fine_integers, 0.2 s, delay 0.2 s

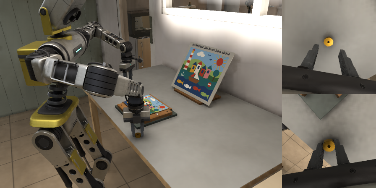R 368 -136 19, 0 0 -100, 99 10 0, 26. L 269 365 73, 0 0 -100, -40 -92 0, 46. Base. Camera 468 -977 601, -8 90 -42, 100 7 -5
36764,-13563,1897,21027,23301,15,2555,26916,36455,7349,-30740,6457,23,4649,0,0,0

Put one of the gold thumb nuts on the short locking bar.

36748,-13556,3070,21027,23302,19,2337,26912,36455,7351,-30741,6456,23,4649,-21,7,-3
